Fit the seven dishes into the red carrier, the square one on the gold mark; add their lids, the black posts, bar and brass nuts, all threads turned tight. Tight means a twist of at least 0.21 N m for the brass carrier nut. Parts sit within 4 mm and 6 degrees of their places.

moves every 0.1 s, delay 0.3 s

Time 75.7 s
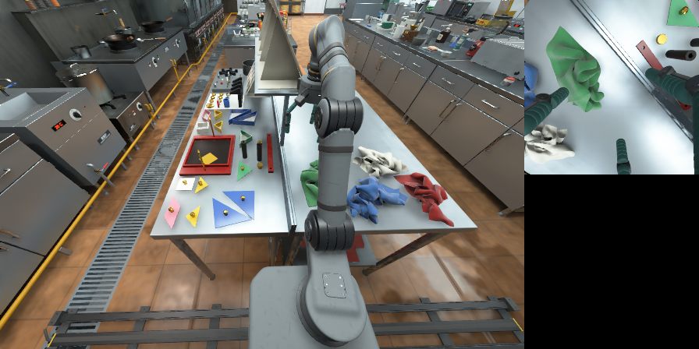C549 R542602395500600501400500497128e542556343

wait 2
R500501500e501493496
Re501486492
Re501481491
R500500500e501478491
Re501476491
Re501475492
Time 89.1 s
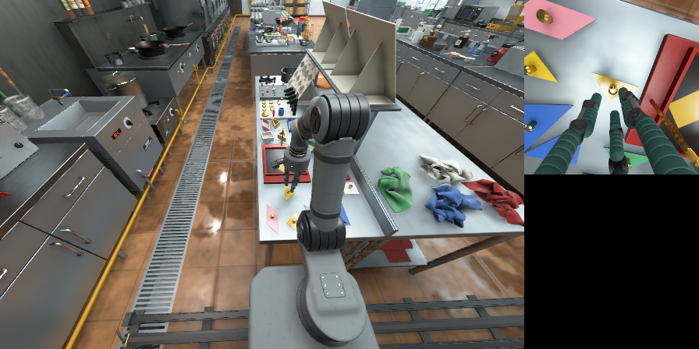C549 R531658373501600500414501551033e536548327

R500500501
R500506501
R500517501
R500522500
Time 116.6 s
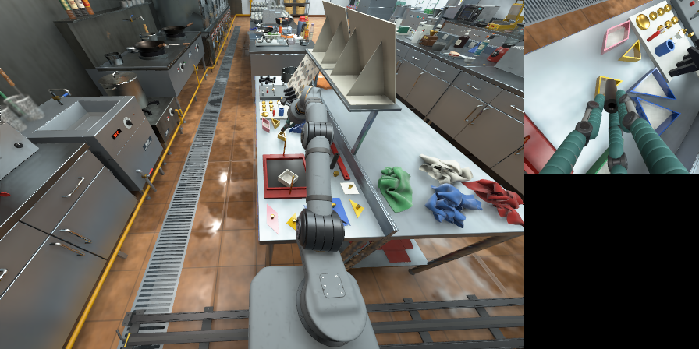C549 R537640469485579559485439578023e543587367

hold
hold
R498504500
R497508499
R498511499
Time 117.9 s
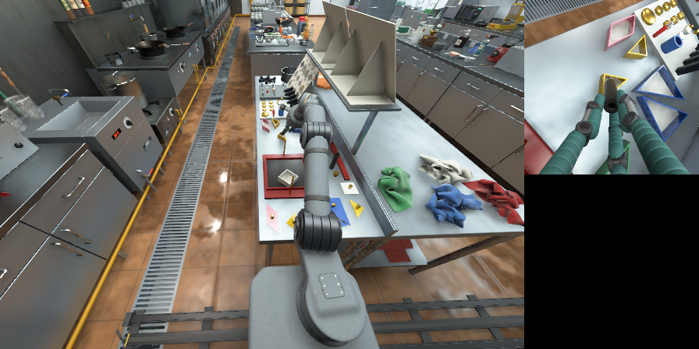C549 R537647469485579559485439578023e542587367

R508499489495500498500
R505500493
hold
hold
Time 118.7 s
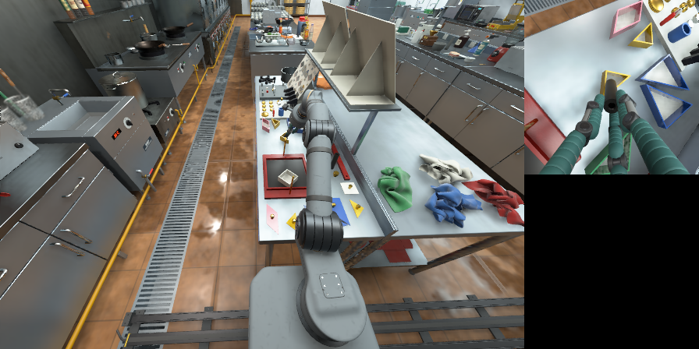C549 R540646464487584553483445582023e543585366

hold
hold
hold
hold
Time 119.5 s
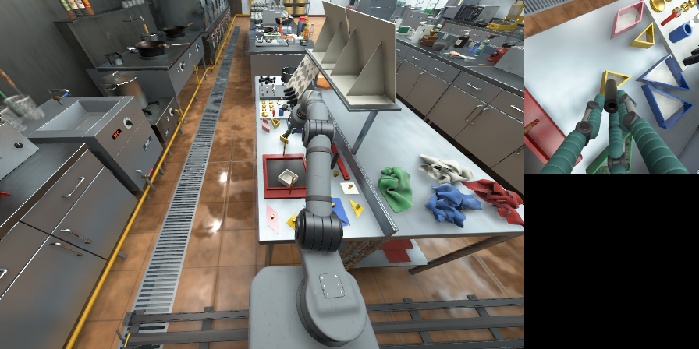C549 R540647463487584552483446582023e543584366

R517499475491500496500
R516498475491501496500
R515498477491501497500
R512499481492500498500
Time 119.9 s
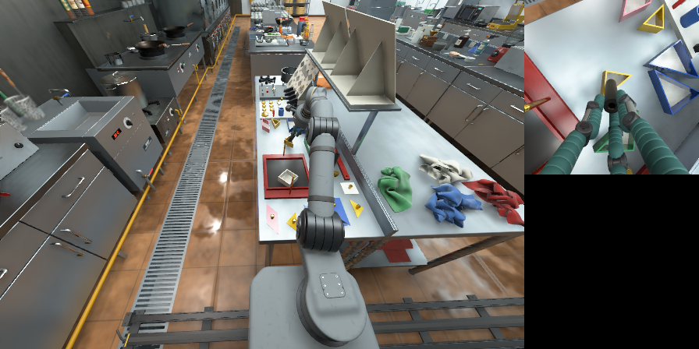C549 R546646455490589544481455587023e545581364

R506500490
R501501498
hold
hold
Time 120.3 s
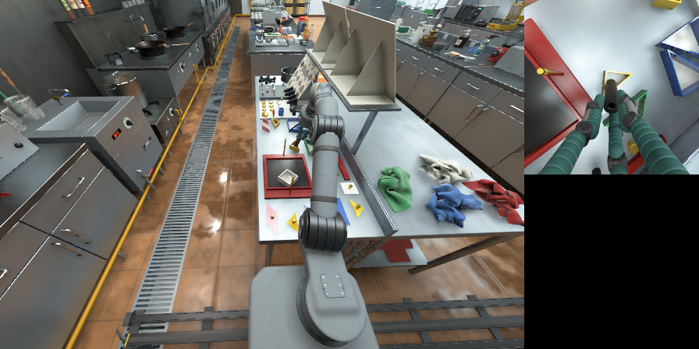C549 R552645446494594534480465592023e547579363

hold
hold
hold
hold
R500499500
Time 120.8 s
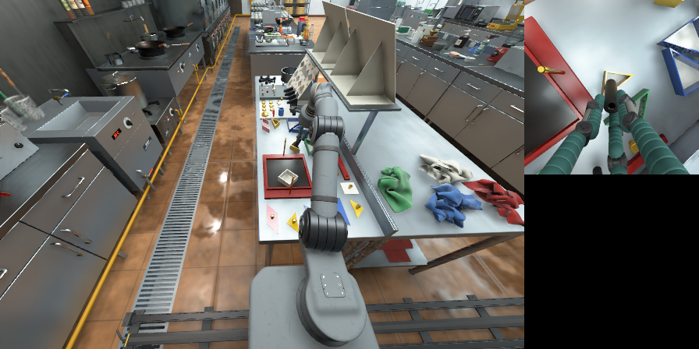C549 R552646446494594533480466592023e548580364

hold
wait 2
R500486501
R499474506502500499500
R496476524510498496500
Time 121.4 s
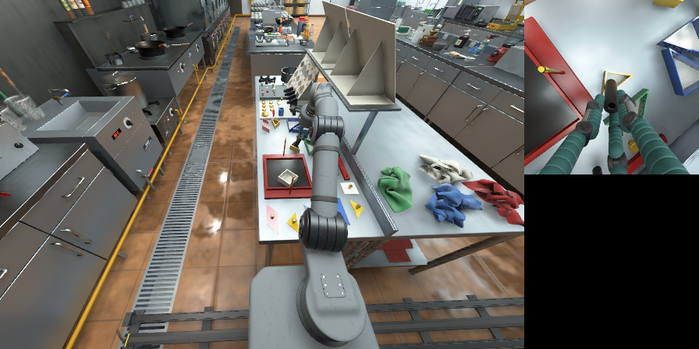C549 R552645446494594533480466592023e548580363

R491488544518494493500
R484494554523491489500
R481496555524490487500
R476497553525490485500
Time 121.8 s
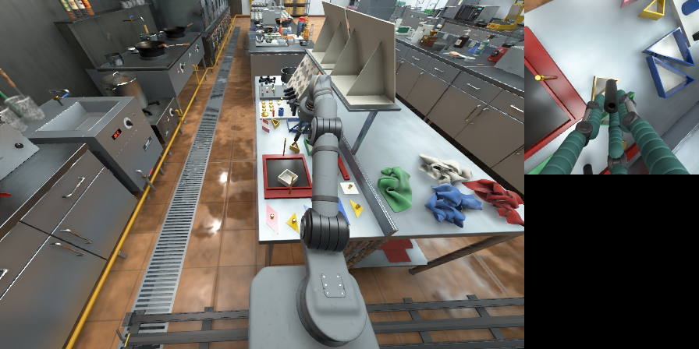C549 R551637453497591542477459588023e547581365

R473501550524490484500
R467505546524490483500
R464509542523491483500
R463515536521493483500
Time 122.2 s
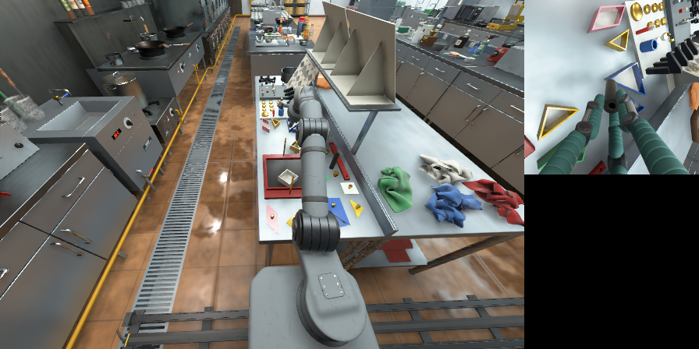C549 R542636475504572569455440566022e537583365

R465522530519494483500
R474525519514496487500
R486522510509498493500
R496513503
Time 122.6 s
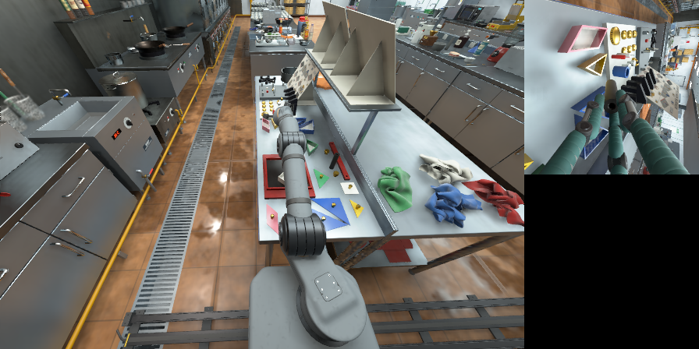C549 R528641492509546588433438540022e523597368

R499505501
hold
hold
R498504499
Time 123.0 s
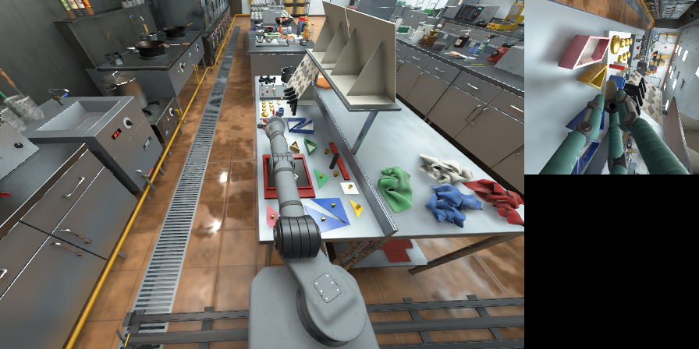C549 R522648496511536593426440531022e517620368

R497508498
R497511499e498506498
R500512500
R501511500
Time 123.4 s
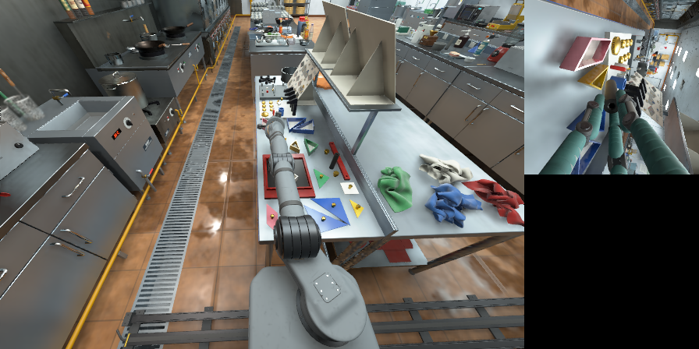C549 R522650496511536593426440531022e517621368

R501507500
R499503497497500500500
R499497493494500501500
R500494490491500501500
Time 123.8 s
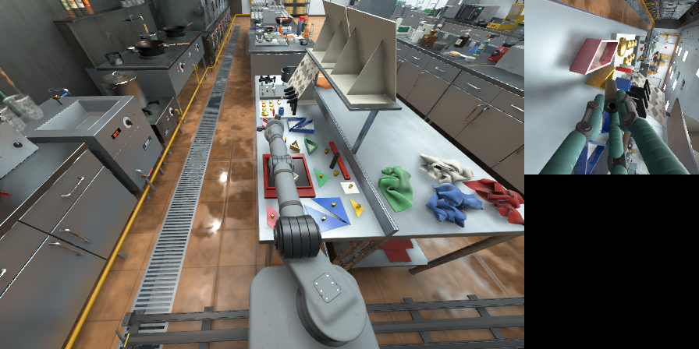C549 R521653495511536593426440532022e516623368

R501493487490500501500
R501493484488500501500
R501494482488500501500
R500497488492500501500
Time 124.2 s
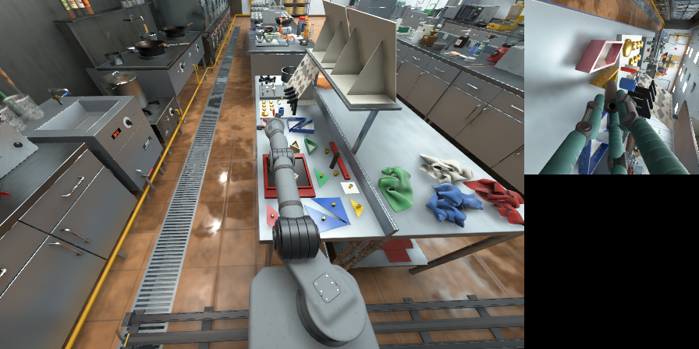C549 R521652493510544589427443537022e516615368

hold
hold
R501502503501500500500
R501502506502500500500
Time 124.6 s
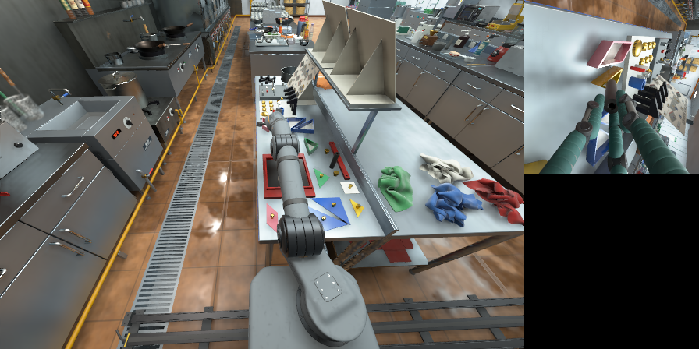C549 R521650487510555583427447544022e518599368

R502502509503500501500
R502500508503499501500
R502501505502499500500
R500503502
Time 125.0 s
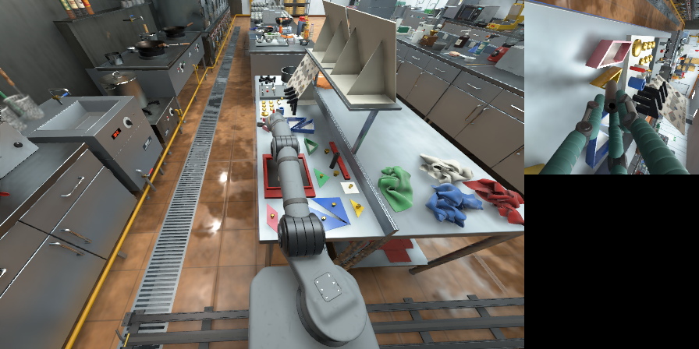C549 R522651489510554584428446543022e518601369

R499504501
R500503500
R500500496498500500500
R500497492496500501500
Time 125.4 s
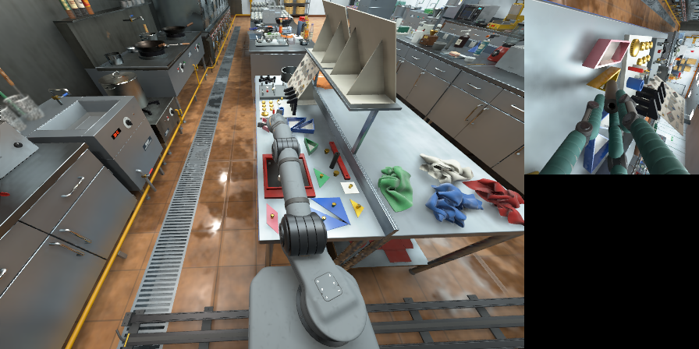C549 R522652490509552585427445541022e520604370

R500495490494500501500
R501495487493500501500
R500495483491500501500
R499494477488500501500
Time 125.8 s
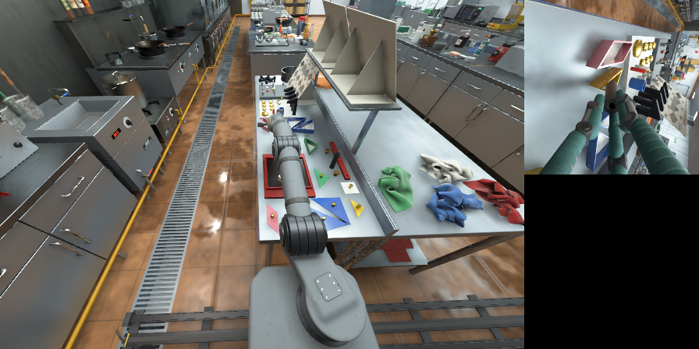C549 R522651488509555583428446543022e520602369

R500493472486500501500
R500493467484500502500
R500493464484500502500
R500494464484500502500
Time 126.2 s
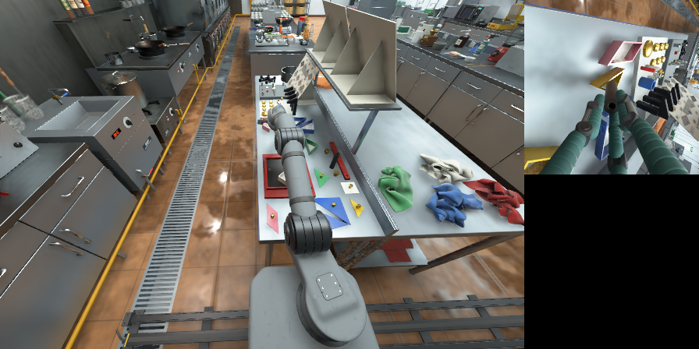C549 R522649480508567574428452551022e521593368

R501494463485500502500
R501495463485500502500
R503496463485500501500
R503497464486500501500
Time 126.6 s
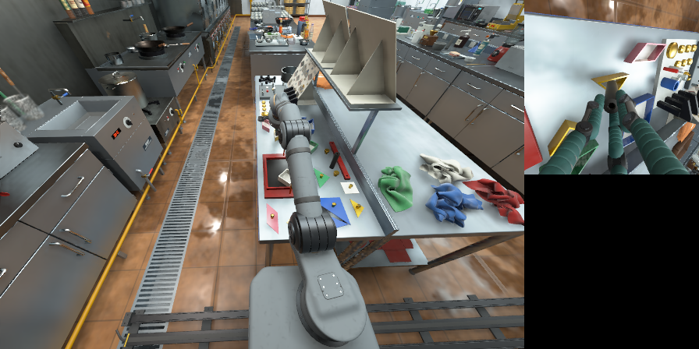C549 R522646466506582557430463560022e524584365

R502498467488500501500
R502498472489500501500
R502499485
hold
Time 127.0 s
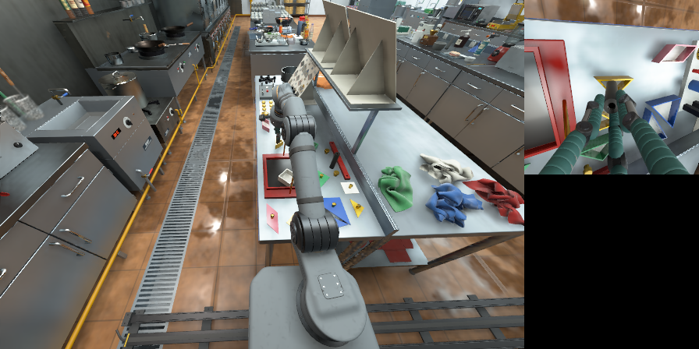C549 R523644450504591540430474566022e526578362

R500501501e500501504
Re499500503
hold
R500500500500500500500
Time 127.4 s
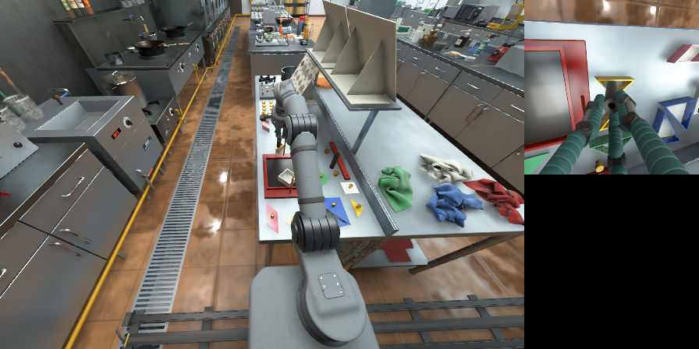C549 R523644445503594533430478568022e527577362

hold
hold
R500487501
R497475504502501500500
R484476516509503501500
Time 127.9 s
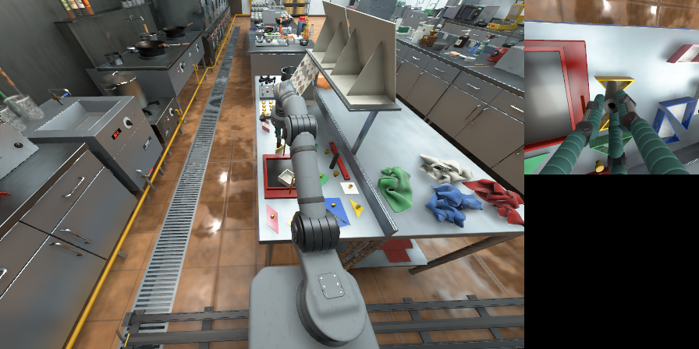C549 R523645445503594533430478568022e527578362

R471486531517505502500
R466493543522506503500
R471497549524507504500
R479500552524508506500
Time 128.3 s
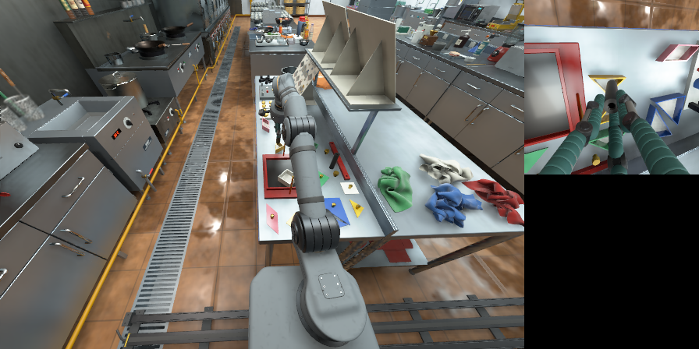C549 R521637448503592538432474569022e525579363

R485504554524508507500
R492511554523507508500
R498517550521505507500
R501520535516503506500
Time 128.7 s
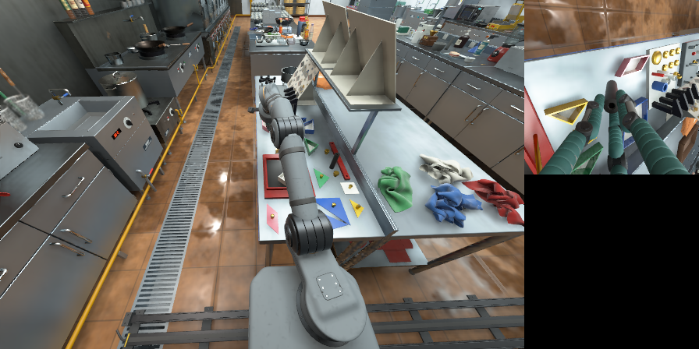C549 R509635467504576564441450563022e517580362

R501519520510502504500
R500511508
hold
hold
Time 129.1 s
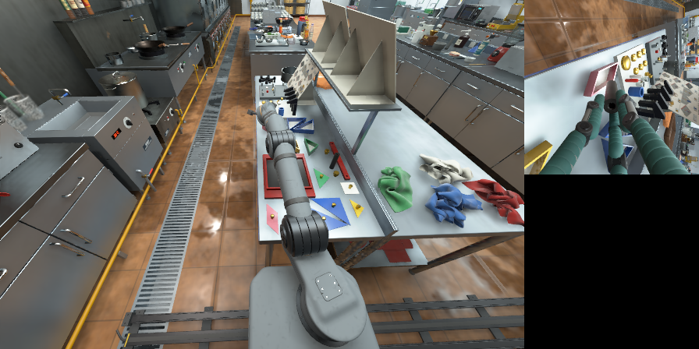C549 R507642486503556583452428551022e514596367

hold
R499504500
R499509500
R499512500
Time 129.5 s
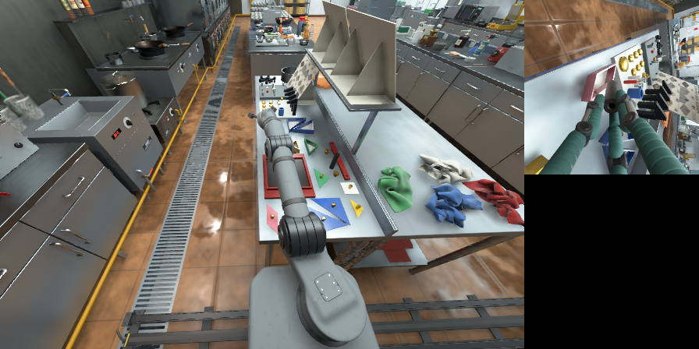C549 R507645489504553585454426548022e513601368

R500513500
R501512499
R500509499
R499504496498500500500
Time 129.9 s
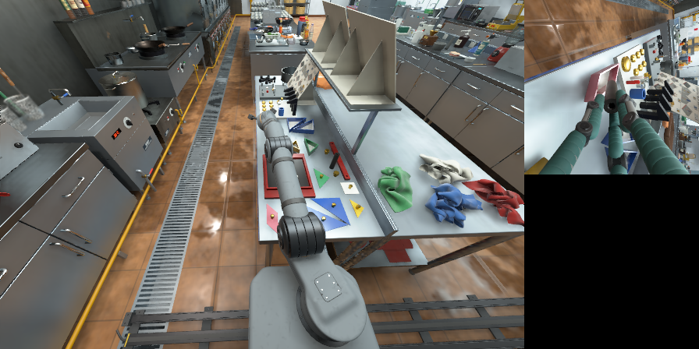C549 R507648489503553585453426548022e513602368

R499499493496500500500
R499496490495500500500
R499496488494500500500
R496495484491500501500
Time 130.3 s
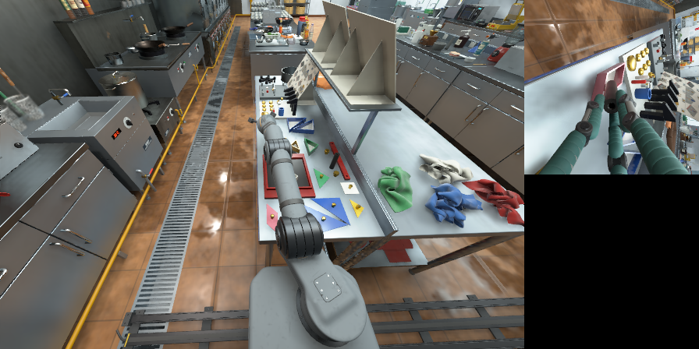C549 R507652488504554584453426549022e512604368

R496495479489500501500
R497494473487500501500
R497494468485499501500
R497493466485499501500
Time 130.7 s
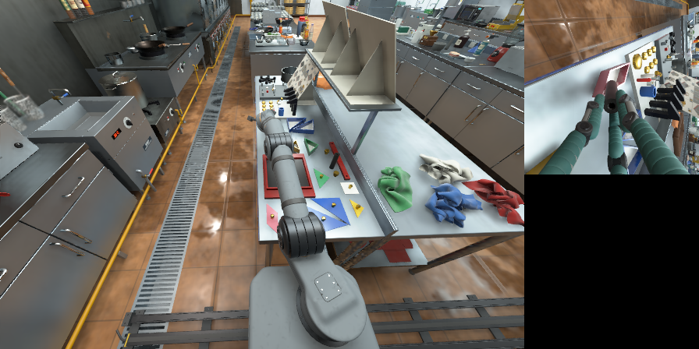C549 R506650483503561579454431556022e513597367

R499494465485500501500
R499494464485500501500
R500495464486500500500
R501496464486500500500
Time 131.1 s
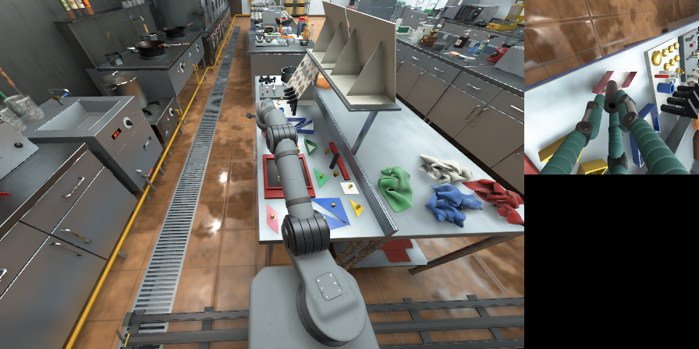C549 R505647470502576565454443568022e514587364

R502497465486500501500
R504498468488500501500
R504498474490500500500
R502499485494500500500
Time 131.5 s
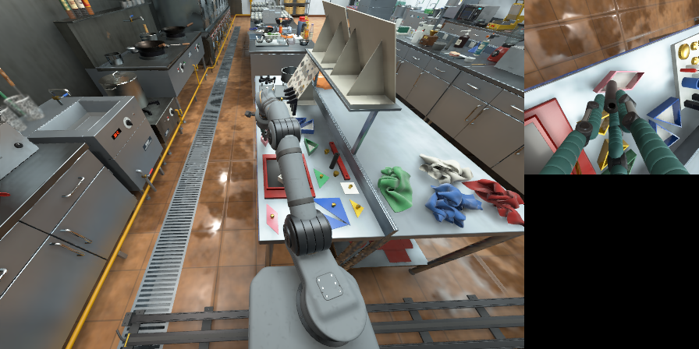C549 R504645455501587549455457578022e515580362

R500500497
hold
hold
hold
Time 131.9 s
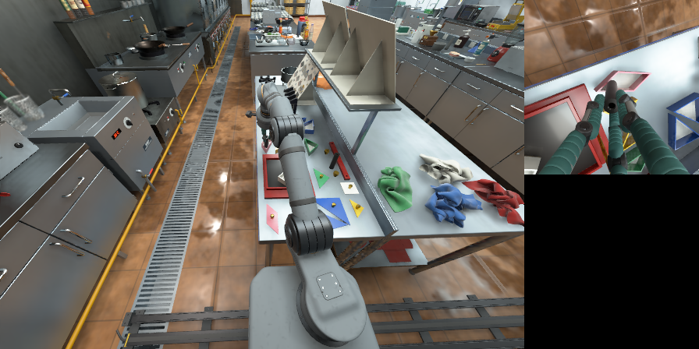C549 R505644445500593537455467583022e517577360

hold
R501484500
R505470496499500500500
R518471481497500500500
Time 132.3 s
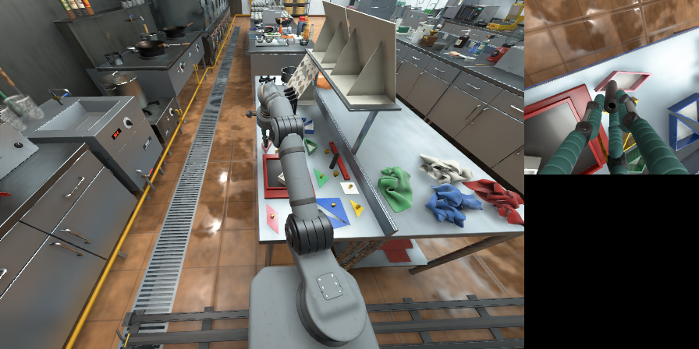C549 R505644445500593536455468583022e517578361

R532480466495500500500
R541487455494500500500
R544494451493500500500e521463467
R546500451492500499500
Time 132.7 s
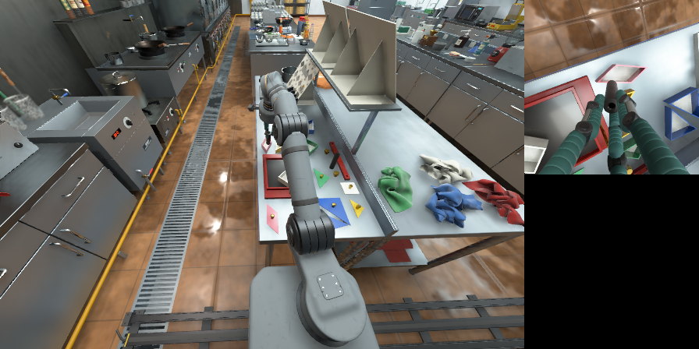C549 R510635440500594534455470584023e519575359

R546503451491500499500
R547505452491500499500
R548506454491500500500
R549508454491501500500
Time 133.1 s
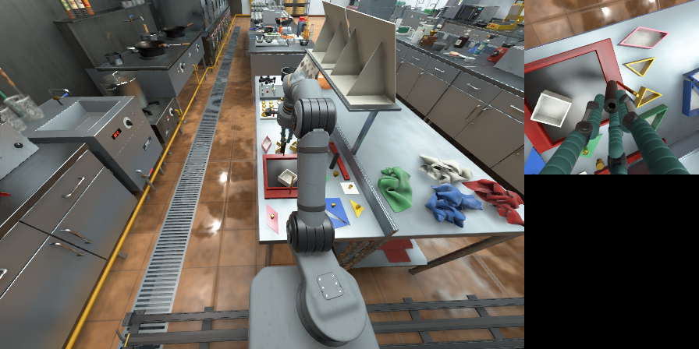C549 R529632419500597526454477586023e529557343

R549509455492501500500
R550510456492500500500
R551512458492500500500
R552515461492500500500
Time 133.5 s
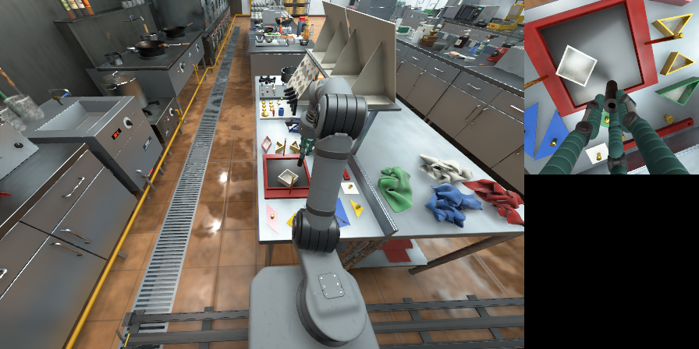C549 R549635400500599515455486588023e538551333

R551517464492500500500
R543515474494500500500
R532513484496500499500
R518508493
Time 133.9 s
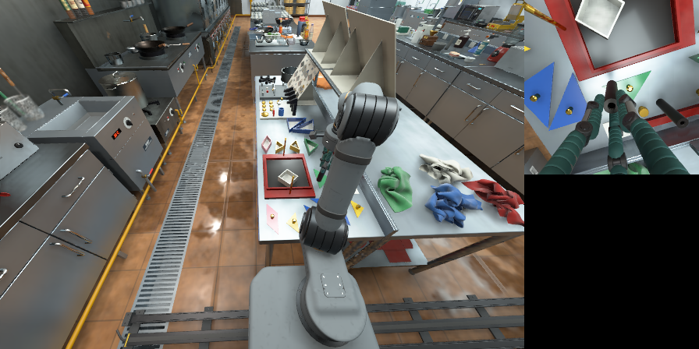C549 R571641382500600505455495589022e549548327

R506503498499500499500
hold
hold
R500507500
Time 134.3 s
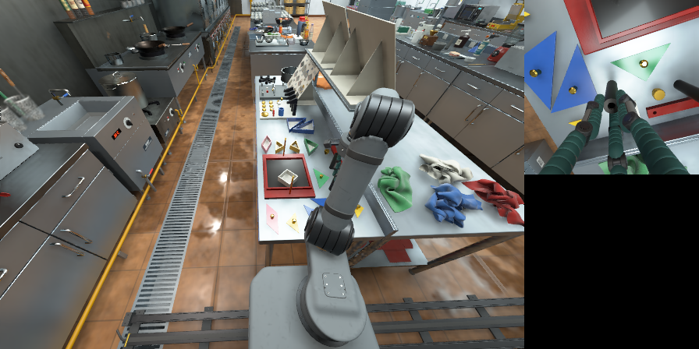C549 R582646376500600500455500589022e557550328

R500514500
R500513500
R500508500
R500503500
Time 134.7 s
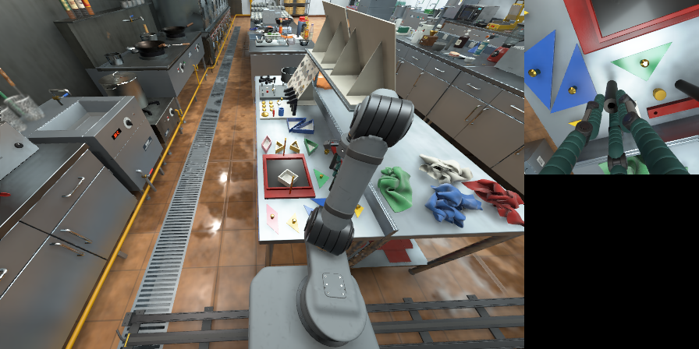C549 R582648376500600500455501589023e557550328

hold
hold
R500502501500500500519
hold
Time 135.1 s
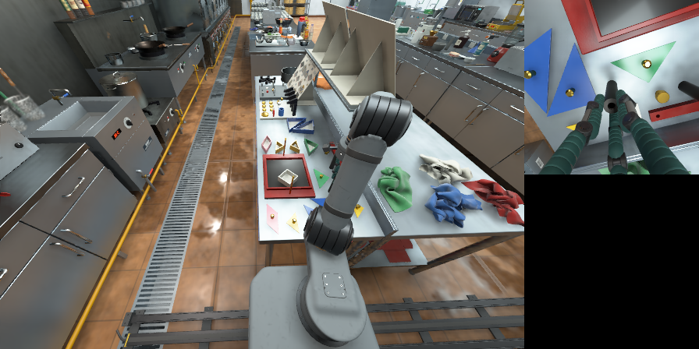C549 R583650376500600500455500589022e558551330

hold
hold
hold
hold
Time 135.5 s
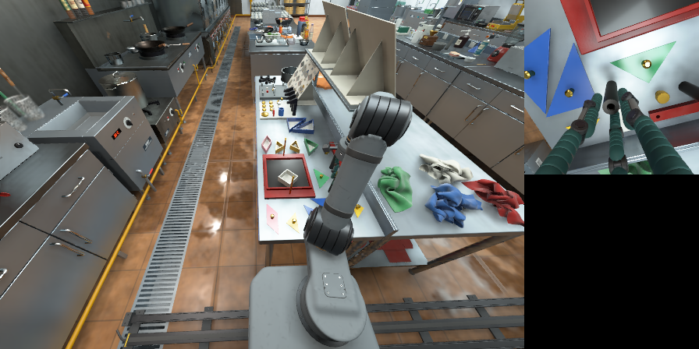C549 R582651376500600500455500589035e558551330

R500492500
R500477500
R497468507501501500500
R490469519502502501500
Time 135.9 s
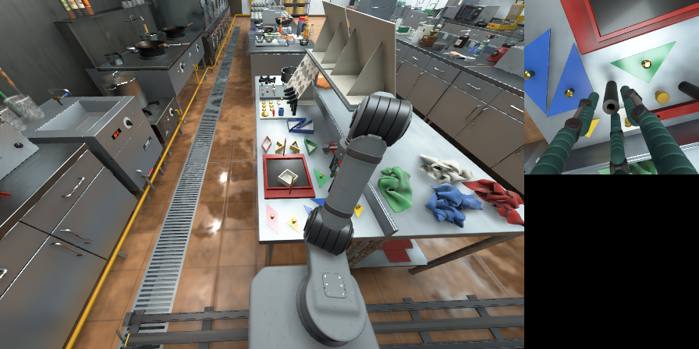C549 R582651376500600500455500589042e558551330

R482481535504508502500
R475497548505517502500
R471507555506525503500
R469510558507528504500
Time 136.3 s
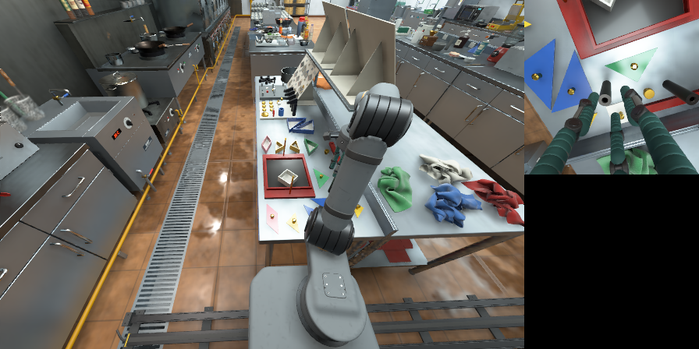C549 R580638382500600503458497590042e556549328

R470511558508529504500
R471512558508530505500
R470513558508530506500
R471515557507530507500
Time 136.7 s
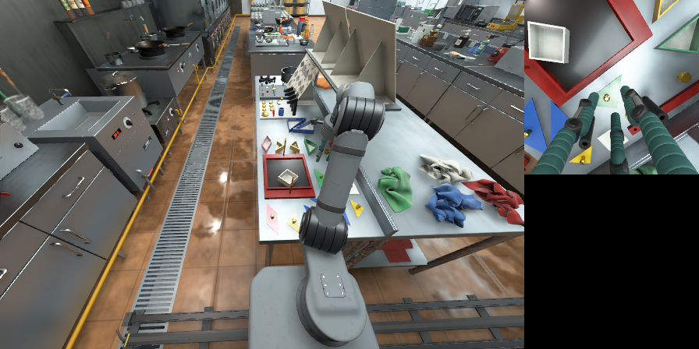C549 R568640404497599511493489599042e552555339

R471517556507529508500
R472521555507528508500
R476522546507522507500
R484522532506513504500
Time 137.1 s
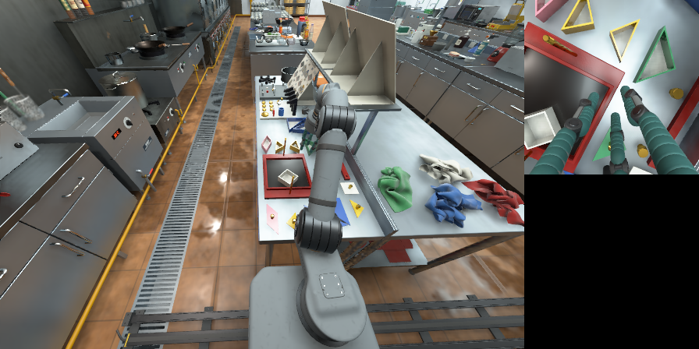C549 R556646428496598521537482591042e547567354

R492515518504506502500
R497507508
hold
hold
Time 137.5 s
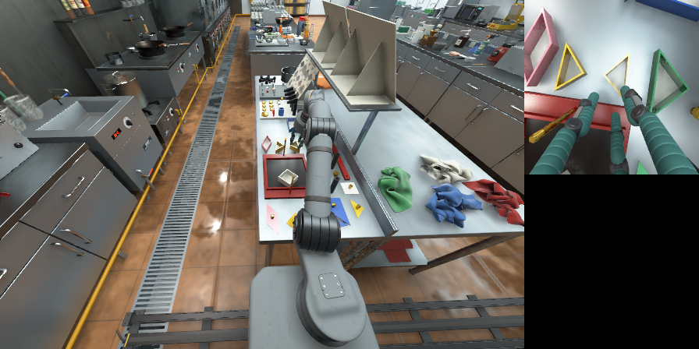C549 R547655445495595529561480576042e543582364

hold
R499504502501501500500
R499510503502501500500
R499517505
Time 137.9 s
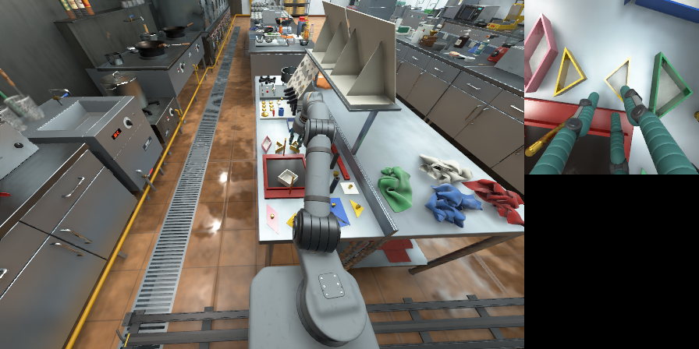C549 R547656446494595531562479576042e543584365

R498521507
R499520508
R500515506
R500507503
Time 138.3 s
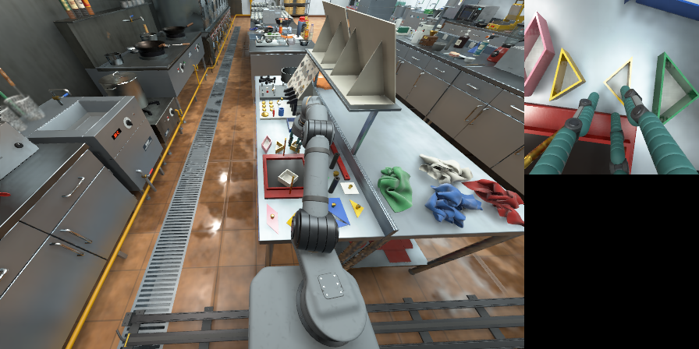C549 R546661448494594532563478575042e542585366

hold
hold
hold
R500500500500500500460
